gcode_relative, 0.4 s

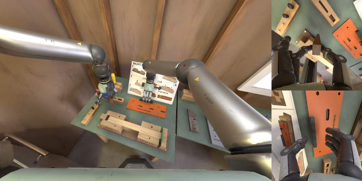R 611 -89 915, -28 7 -96, -92 25 29, 50, tips 0 -35 144, 23 33 147, 0 33 147, -23 33 147. L 511 178 1042, -1 2 -100, 37 -93 -2, 15, tips 0 17 144, 23 -77 146, 0 -16 146, -23 -82 144. Base. Camera 136 2 1523, 68 1 -74, 1 -100 0

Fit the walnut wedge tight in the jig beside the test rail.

T1 G91 G1 X0.0 Y0.0 Z0.0 A0.0 B0.0 C0.0 S50.4
T2 G91 G1 X-36.3 Y12.2 Z4.0 A-0.6 B-0.4 C-15.8 S0.2
